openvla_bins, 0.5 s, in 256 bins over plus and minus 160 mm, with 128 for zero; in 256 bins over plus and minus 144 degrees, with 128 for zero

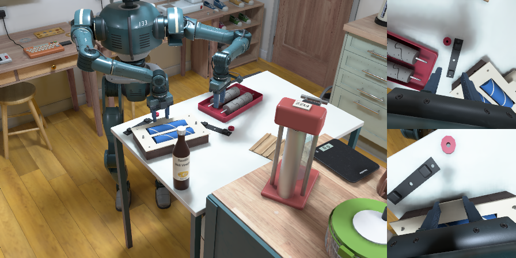R -149 -45 1891, 0 83 56, 90 -25 37, 49. L 114 -118 1846, -2 82 57, -53 47 -70, 44. Base. Camera 1099, 2 -82 -57

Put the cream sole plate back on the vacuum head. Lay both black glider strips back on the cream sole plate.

128 129 129 128 128 128 153 128 128 128 128 128 128 101 128 128 128
